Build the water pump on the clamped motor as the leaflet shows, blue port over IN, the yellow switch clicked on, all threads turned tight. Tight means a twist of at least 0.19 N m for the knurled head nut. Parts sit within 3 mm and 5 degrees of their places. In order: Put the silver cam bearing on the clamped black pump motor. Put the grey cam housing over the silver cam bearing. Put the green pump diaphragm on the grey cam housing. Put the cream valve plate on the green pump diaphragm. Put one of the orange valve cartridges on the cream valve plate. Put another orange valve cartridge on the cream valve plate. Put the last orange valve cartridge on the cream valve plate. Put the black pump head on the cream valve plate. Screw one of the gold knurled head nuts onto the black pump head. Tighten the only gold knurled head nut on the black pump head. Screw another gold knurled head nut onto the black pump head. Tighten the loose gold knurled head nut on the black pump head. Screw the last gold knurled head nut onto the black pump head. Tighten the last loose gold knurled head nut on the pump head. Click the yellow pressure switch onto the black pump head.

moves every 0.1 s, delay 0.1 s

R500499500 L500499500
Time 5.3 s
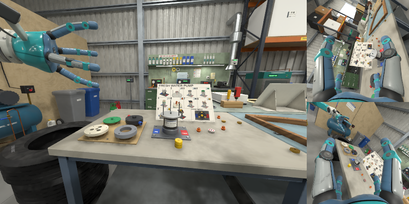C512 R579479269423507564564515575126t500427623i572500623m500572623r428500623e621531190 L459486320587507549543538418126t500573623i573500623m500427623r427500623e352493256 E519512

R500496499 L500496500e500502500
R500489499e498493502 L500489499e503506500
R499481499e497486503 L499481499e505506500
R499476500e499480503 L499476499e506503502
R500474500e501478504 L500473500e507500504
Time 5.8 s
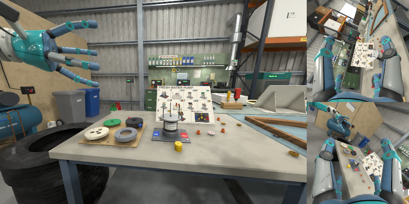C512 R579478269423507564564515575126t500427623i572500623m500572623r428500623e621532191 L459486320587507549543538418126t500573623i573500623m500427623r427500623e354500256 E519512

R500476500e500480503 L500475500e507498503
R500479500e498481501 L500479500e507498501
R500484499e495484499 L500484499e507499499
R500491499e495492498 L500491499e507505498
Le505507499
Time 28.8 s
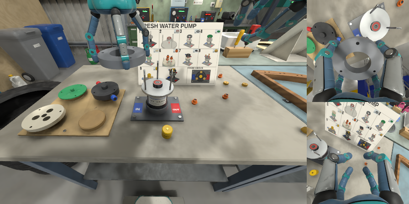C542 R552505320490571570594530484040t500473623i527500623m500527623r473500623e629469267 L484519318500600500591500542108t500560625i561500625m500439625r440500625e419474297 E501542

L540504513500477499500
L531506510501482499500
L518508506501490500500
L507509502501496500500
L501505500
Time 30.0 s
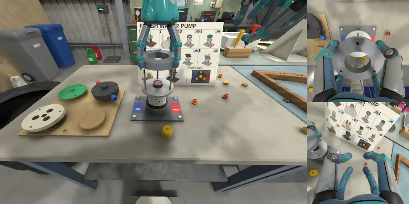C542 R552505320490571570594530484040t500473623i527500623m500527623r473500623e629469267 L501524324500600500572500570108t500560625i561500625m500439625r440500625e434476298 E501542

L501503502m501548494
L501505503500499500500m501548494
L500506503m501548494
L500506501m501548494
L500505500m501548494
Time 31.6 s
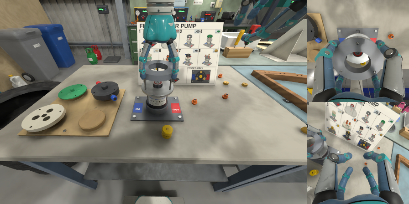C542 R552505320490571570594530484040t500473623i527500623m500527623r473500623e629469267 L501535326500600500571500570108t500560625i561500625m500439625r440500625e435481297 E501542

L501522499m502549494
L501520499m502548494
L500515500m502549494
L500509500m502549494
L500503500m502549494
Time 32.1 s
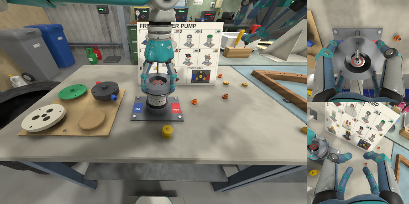C542 R552505320490571570594530484040t500473623i527500623m500527623r473500623e629469267 L501545326500600500571500570108t500560625i561500625m500439625r440500625e436486295 E501542

Lm502549494
Lm502549494
Lm502549494
Lt500477501i463500498m502537498r536500498
Lt500492501i487500501m501513501r512500501
Lt500501500i501500500m500499500r499500500
Lt500502500i502500500m500498500r498500500
Lt500503500i503500501m500497501r497500501
L500498499
L500497499t500502500
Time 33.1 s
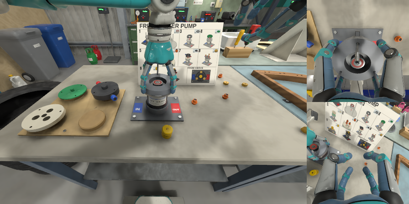C542 R552505320490571570594530484040t500473623i527500623m500527623r473500623e629469267 L501546326500600500571500570114t500563625i564500625m500435624r437500625e436486295 E501542

L500492499i498500500m500502500
L500485499t500503499i500500499m500500499r499500499
L500474499i502500498m500498498r498500498
L499465499t500497499i502500498m500499498
L498461499501500500500t500487500i492500499m500508499r507500499e497484504
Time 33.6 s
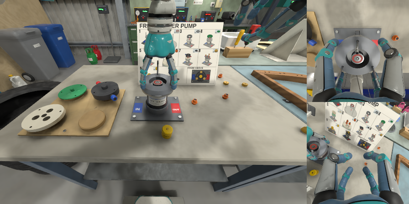C542 R552505320490571570594530484040t500473623i527500623m500527623r473500623e629469267 L502537326500600500571500570119t500567624i565500624m500435624r435500624e435481297 E501542

L495462499502501499500t500488499i490500499m500510499r509500499
L483469501507502498500t500491499i489500499m500511499r510500499
L471477501513502498500t500495500i489500500m500511500r510500500
L464484502516502497500t500496500i488500500m500512500r511500500
L462488502517503496500t500496500i488500500m500513500r512500500
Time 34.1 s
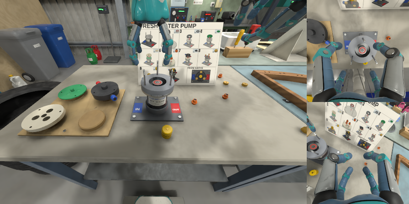C542 R552505320490571570594530484040t500473623i527500623m500527623r473500623e629469267 L493521327503599515573488567090t500552623i551500623m500449623r447500623e419475297 E501542

L462492503517503497500t500495500i488500500m500512500r511500500
L462495504516503498500t500493500i488500500m500512500r512500500
L462499504516503497500t500492500i488500500m500512500r512500500
L462502505517503497500t500491500i488500500m500512500r512500500
L462505505517503498500t500488500i488500500m500512500r513500500
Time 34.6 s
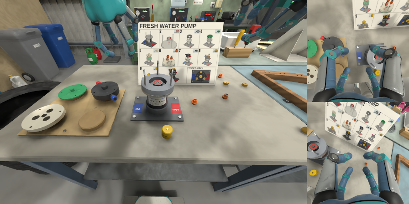C542 R552505320490571570594530484040t500473623i527500623m500527623r473500623e629469267 L474518330510590542575465557066t500544623i535500623m500465623r463500624e398475292 E501542

L463507505516503498500t500488500i489500500m500511500r512500500
L464509505513503499500t500488500i495500500m500505500r506500500
L464511506509502500500t500488500i496500500m500504500r505500500
L464513507502502502500t500496499i493500498m500507498r508500498
L465513507495503503500t500489495i480500491m500520491r521500491
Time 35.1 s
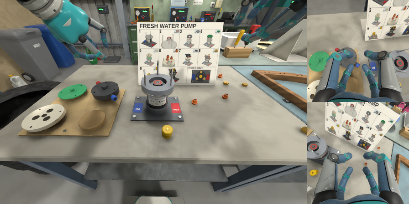C542 R552505320490571570594530484040t500473623i527500623m500527623r473500623e629469267 L451524334515576563577451541034t500525623i523500623m500478623r477500624e374478275 E501542

L466514508491503504500t500497499i496500499m500503499r504500498
L466515508488502505500t500490497i491500496m500509496r510500495
L467515508486502505500t500503502i510500504m500490504r490500504
L467515508484503505500t500502502
L467516508484503505500r490500504
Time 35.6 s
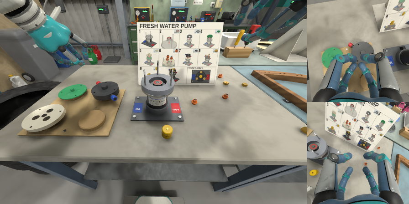C542 R552505320490571570594530484040t500473623i527500623m500527623r473500623e629469267 L432533338511588545583467546020t500519621i514500621m500486621r486500620e369473271 E501542

L468517508484503505500
L468518508484503505500i502500501m500498501
L467517508484504505500
L468517508484504505500
L470518507485503505500
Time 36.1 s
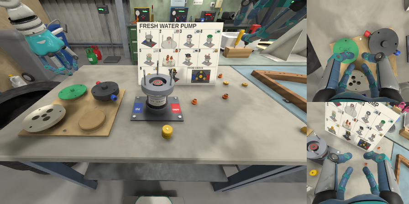C542 R552505320490571570594530484040t500473623i527500623m500527623r473500623e629469267 L413543342504599515587489547029t500521623i521500623m500479623r479500623e374475276 E501542

L478520505489502503500
L487521503493501502500
L493519500
L498514499
L500507499
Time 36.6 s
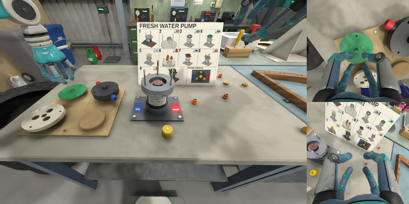C542 R552505320490571570594530484040t500473623i527500623m500527623r473500623e629469267 L405555344500600500589500546029t500521623i521500623m500479623r479500623e379480279 E501542

hold
hold
hold
hold
L499504501
L499510502500501500500
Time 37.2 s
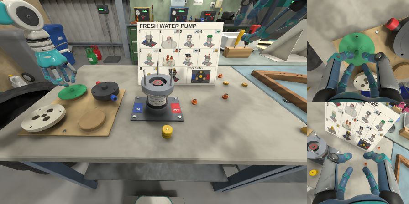C542 R552505320490571570594530484040t500473623i527500623m500527623r473500623e629469267 L405556344500600500589500546029t500521623i521500623m500479623r479500623e380481280 E501542

L499516501
L499519501
L499517500
L500512500
L500506499
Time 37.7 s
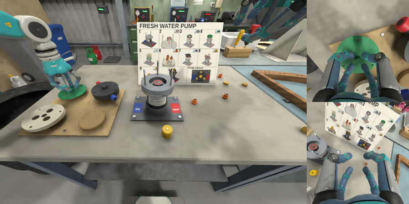C542 R552505320490571570594530484040t500473623i527500623m500527623r473500623e629469267 L404565345500600500589500545029t500521623i521500623m500479623r479500623e383486281 E501542

hold
Lt500493501i493500501m500508500r508500500
Lt500489501i490500501m500512500r512500500
Lt500494500i495500500m500506499r506500499
Lt500488494i483500491m500518491r518500491
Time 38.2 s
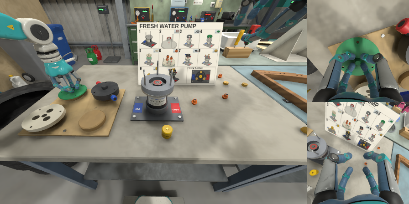C542 R552505320490571570594530484040t500473623i527500623m500527623r473500623e628469267 L404565346500600501589499545015t500513623i514500624m500485624r486500624e383486281 E501542

Lt500480487i471500479m500530479r530500479
Lt500477484i468500476m500532476r532500476
Lt500476482i467500473m500534473r534500472
Lm500533473
Lt500477483i468500474m500532474r532500474
Lt500477484m500532475
hold
L499497498t500478484i469500475r532500475
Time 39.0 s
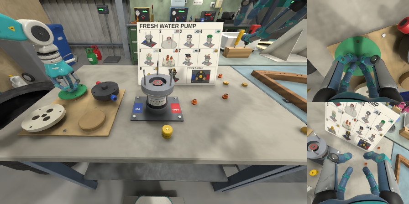C542 R552505320490571570594530484040t500473623i527500623m500527623r473500623e629469267 L404566345500600500589500545007t500510622i510500622m500490622r490500622e383486281 E501542

L499491498
L501477499i469501476m500531476r531501475
L503462499
L512457497500499500500
L527462493500497500500t500478485i470501476r531501476
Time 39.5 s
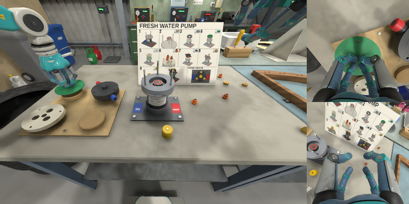C542 R552505320490571570594530484040t500473623i527500623m500527623r473500623e629469267 L405555345500600500589500545007t500510622i510500622m500489622r490500622e380479280 E501542

L540467491500496500500
L545471491500496500500i470501477m500530477r530501476
L547473490500496500500t500479485i470501477r530501476
L547474489499495500500i471501477r530501477e516487513
L547475489499495500500i471501478m500529478r530501478
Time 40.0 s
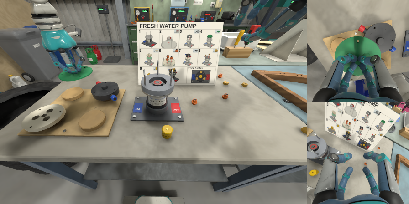C542 R552505320490571570594530484040t500473623i527500623m500527623r473500623e629469267 L426540341500600501586500551007t500510622i510500622m500489622r489500622e383474283 E501542

L547476490500496500500t500479486i471501478r530501478
L548477490500496500500i471501478r530501477
L548478489500495500500i471501478r530501477
L549479488500495500500i471501479r529501478
L550481489500496499500i472501479m500529479r529501478
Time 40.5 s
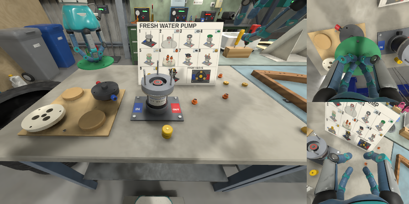C542 R552505320490571570594530484040t500473623i527500623m500527623r473500623e629469267 L455527335500600500580500560008t500510622i510500622m500489622r489500622e399467293 E501542

L551484489500496499500t500480486i472502479m500528479r529502478
L551488488500496500500i472502479r529502478
L552492488500496500500i472502480m500528480r528502479
L552495489500495500500i472502480r528502479
L549498489500495500500t500480487i472502480r528502479
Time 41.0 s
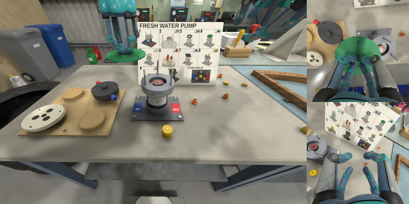C542 R552505320490571570594530484040t500473623i527500623m500527623r473500623e629469267 L481521330500600500576500565008t500510622i510500622m500489622r489500622e416466298 E501542

L545503490500496500500i472502480r528502479
L533507492i473502480r528502479
L517509495i473502480r528502479
L506507498501499499500t500481487i473502480m500527481r528502480
L501503499i473502480r527502480
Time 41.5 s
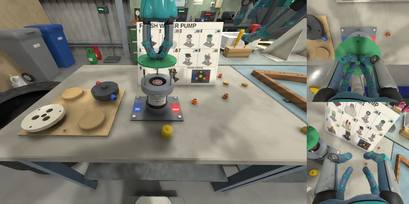C542 R552505320490571570594530484040t500473623i527500623m500527623r473500623e628469267 L501523326500600500572500569008t500510622i510500622m500489622r489500622e434467299 E501542

L500500499500500500500i474502481r527502480
Li474502481r527502480
Li474502481r527502480
Li474502481r527502481
Li474503481r527502481
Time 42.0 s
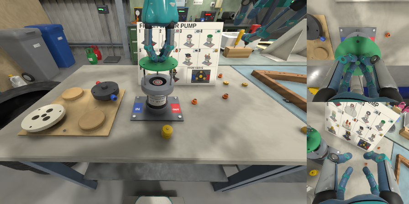C542 R552505320490571570594530484040t500473623i527500623m500527623r473500623e629469267 L501525326500600500572500570008t500510622i510500622m500489622r489500622e434468298 E501542

Li474503481m500526482r527503481
Li474503481r527503481
Li474503481r527503481
Li474503481r527503480
L500500500i474503481r527503481
